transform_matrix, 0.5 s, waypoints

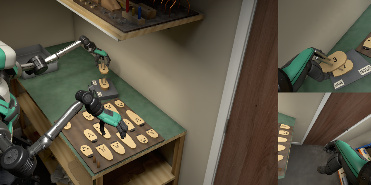R 524 -361 348, 1 0 -100, 98 -21 1, 61, tips 15 9 124, 21 85 126, 4 85 125, -12 86 122, -28 88 109. L 629 516 181, 2 0 -100, -100 -5 -2, 47, tips 15 -15 124, 23 -78 126, 6 -75 125, -10 -43 55, -22 -42 51. Base. Camera 329 -1376 1248, 24 80 -56, 96 -27 3
right matrix: 0.213 0.977 0.008 0.524 0.977 -0.213 0.001 -0.361 0.003 0.008 -1.000 0.348; gripper: 0.061; thumb: 0.015 0.009 0.124; index: 0.021 0.085 0.126; middle: 0.004 0.085 0.125; ring: -0.012 0.086 0.122; little: -0.028 0.088 0.109
left matrix: 0.053 -0.998 0.021 0.629 -0.999 -0.053 0.003 0.516 -0.002 -0.021 -1.000 0.181; gripper: 0.047; thumb: 0.015 -0.015 0.124; index: 0.023 -0.078 0.126; middle: 0.006 -0.075 0.125; ring: -0.010 -0.043 0.055; little: -0.022 -0.042 0.051
base: 0.000 0.000 0.000

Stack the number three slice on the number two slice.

right matrix: 0.213 0.977 0.010 0.524 0.977 -0.213 0.001 -0.361 0.003 0.009 -1.000 0.348; gripper: 0.062; thumb: 0.015 0.008 0.124
left matrix: 0.053 -0.998 0.023 0.630 -0.999 -0.053 0.003 0.516 -0.001 -0.023 -1.000 0.083; gripper: 0.032; thumb: 0.016 -0.034 0.121; index: 0.022 -0.068 0.125; middle: 0.006 -0.067 0.123; ring: -0.011 -0.042 0.056; little: -0.022 -0.042 0.050
